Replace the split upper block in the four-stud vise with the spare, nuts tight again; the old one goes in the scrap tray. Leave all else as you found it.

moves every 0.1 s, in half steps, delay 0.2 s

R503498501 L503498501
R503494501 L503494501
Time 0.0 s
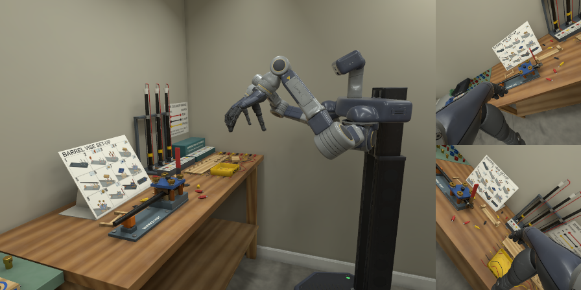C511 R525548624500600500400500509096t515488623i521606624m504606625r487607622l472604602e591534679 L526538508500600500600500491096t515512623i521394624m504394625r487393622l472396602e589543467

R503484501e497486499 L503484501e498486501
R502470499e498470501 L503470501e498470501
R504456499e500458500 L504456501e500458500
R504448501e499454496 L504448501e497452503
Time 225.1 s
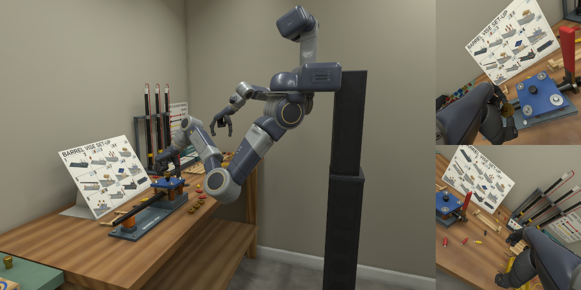C511 R503558600500600500407500537069t515505625i524589626m506589626r490540566l479539559e583514647 L446588527501600499599499483014t517474607i517435608m507455562r490458556l478458551e503575459

L450514541
L471524522
L489530504
L499528496
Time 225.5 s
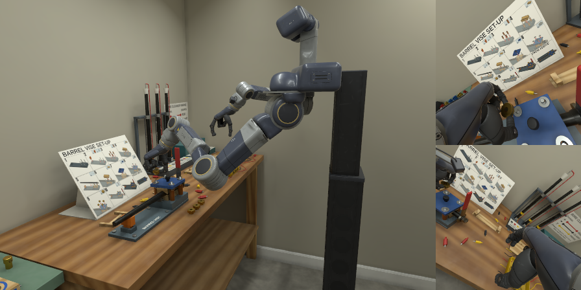C511 R504558600500600500407500537069t515505625i524589626m506589626r490540566l479539559e583514647 L433590539501600499599499483014t517474607i517435608m507455562r490457556l478458551e493568468

L501518496
L501512496
L501510497
L501508497
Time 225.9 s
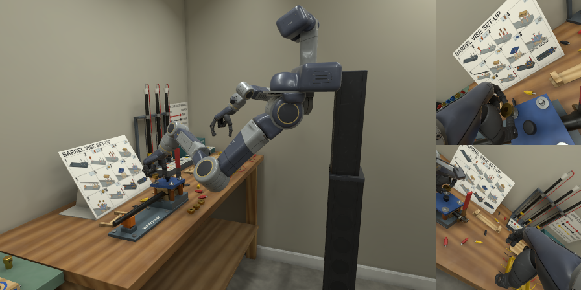C511 R504557600500600500407500537069t515505625i524589626m506589626r490540566l479539559e583514647 L432595539500600500599500483014t517474607i517435608m507455562r490457556l478458551e495569469

L501506497500504500500
L501502497500524500500
L499500498501544502500
L499500498502554499500
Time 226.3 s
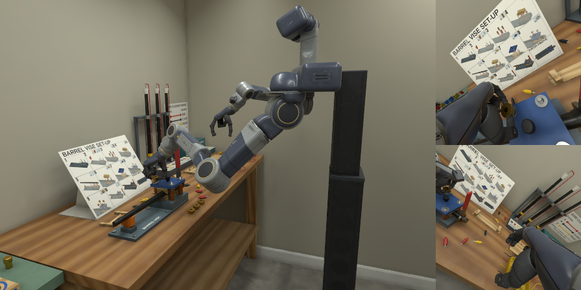C511 R504558600500600500407500537069t515505625i524589626m506589626r490540566l479539559e583514647 L432597539500600499598500479014t517474607i517435608m507455562r490457556l478458551e496570469

L499500498502556499500e495490472
L500500500500554500500
L500500500500550500500
L499500498502532499500
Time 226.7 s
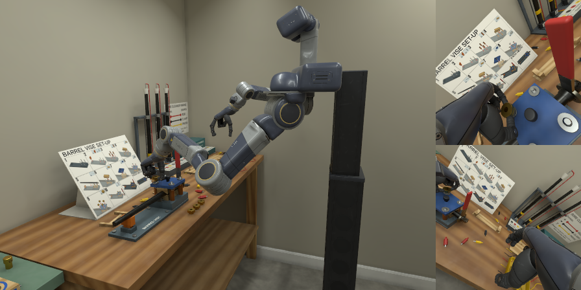C511 R504558600500600500407500537069t515505625i524589626m506589626r490540566l479539559e583514647 L432597539500600500585500447014t517474607i517435608m507455562r490457556l478458551e496570463

hold
L501500497500502500500
Lt498491496i502512495
Lt499493497i502509496
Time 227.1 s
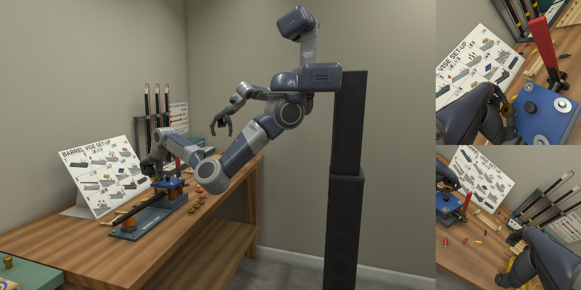C511 R504557600500600500407500537069t515505625i524589626m506589626r490540566l479539559e583515647 L432597539500600500570500428014t517474607i517435608m507455562r490457556l478458551e495568461

Lt500498499i501503499
L501498497t501501500i500499500
Lt500503500i499498500
Lt499504501i499498500
Lt499505501i499497500
